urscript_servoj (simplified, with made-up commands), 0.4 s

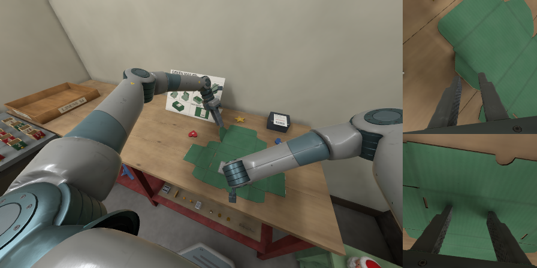R joints 94 2 -120 123 -134 83 -51, 513 46 19, 56 3 -83, -5 100 0, 60. L joints 94 33 -114 59 -48 64 -18, 758 223 76, -1 -46 -89, -52 -75 40, 30. Torso joints 667. Base. Head 26 43. Camera 127 38 598, 65 32 -68, 44 -90 0
right: servoj([1.6334, 0.0406, -2.0952, 2.1407, -2.3310, 1.4497, -0.8902])
right: rq_move(136)
left: servoj([1.6405, 0.5683, -1.9869, 1.0354, -0.8295, 1.1251, -0.3167])
left: rq_move(196)
set_torso([0.667])
set_base([0.000, 0.000, 0.0000])
set_head([0.4605, 0.7507])

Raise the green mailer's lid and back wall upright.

right: servoj([1.6198, 0.0471, -2.1086, 2.1241, -2.3369, 1.4139, -0.9157])
left: servoj([1.6234, 0.6034, -2.0337, 1.0427, -0.6922, 1.0351, 0.1654])
set_torso([0.666])
set_base([0.000, 0.000, 0.0002])
